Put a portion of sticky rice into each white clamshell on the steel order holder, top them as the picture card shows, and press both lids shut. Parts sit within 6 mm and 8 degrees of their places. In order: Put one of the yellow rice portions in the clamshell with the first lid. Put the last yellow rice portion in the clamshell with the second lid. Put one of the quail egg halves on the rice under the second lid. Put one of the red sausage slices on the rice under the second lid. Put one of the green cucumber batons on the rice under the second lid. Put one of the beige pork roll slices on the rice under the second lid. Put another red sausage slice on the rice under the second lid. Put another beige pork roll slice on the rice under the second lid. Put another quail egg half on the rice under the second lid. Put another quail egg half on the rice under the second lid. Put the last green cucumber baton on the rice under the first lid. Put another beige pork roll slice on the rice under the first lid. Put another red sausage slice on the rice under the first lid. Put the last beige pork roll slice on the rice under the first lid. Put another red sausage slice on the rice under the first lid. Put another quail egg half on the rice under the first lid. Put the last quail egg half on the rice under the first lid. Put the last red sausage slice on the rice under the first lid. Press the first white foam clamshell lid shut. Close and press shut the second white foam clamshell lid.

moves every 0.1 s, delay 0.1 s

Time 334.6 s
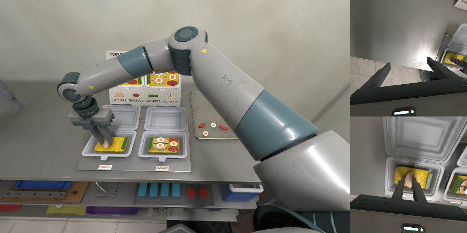C544 R429625336500600500600500499025e510535347 L352579333500600500594500533128e346530250 E481544

hold
R501500499
hold
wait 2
R501499500500500500510
hold
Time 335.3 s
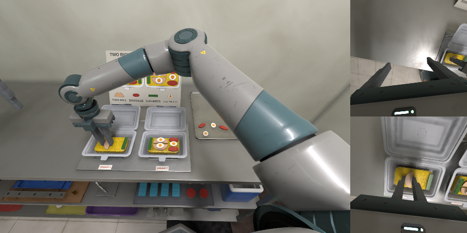C544 R429626336500600500600500499025e510536347 L352579333500600500594500533128e346530250 E481544

hold
hold
R502498499
R502492499
R504486500
R517479503500497500500
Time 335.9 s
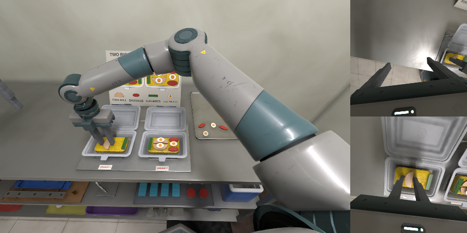C544 R429625336500600500600500499035e510536347 L352579333500600500594500533128e346530250 E481544

R534477506500493500500
R552481510500489500500
R564486513500486500500
R570492514500484500500
R573494515500484500500
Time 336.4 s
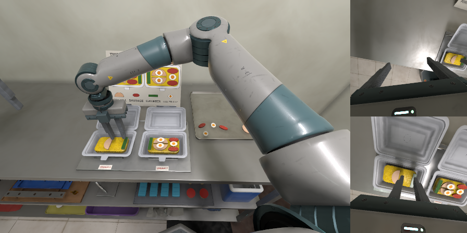C544 R444618340500600500599500510035e524530351 L352579333500600500594500533128e346530250 E481544

R574496515500484500500
R574496515500483500500
R574496514499483499500e571498504
R574496514499483499500
R574496514499484499500
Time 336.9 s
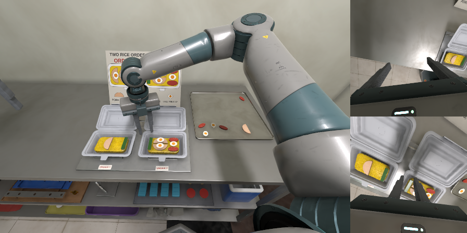C544 R472616346499600500595501533035e552529356 L352579333500600500594500533128e346530250 E481544

R575497515500484499500
R575496515500483499500
R574497515500483499500
R574497515500483500500e571508481
R574498515500484500500e570509477
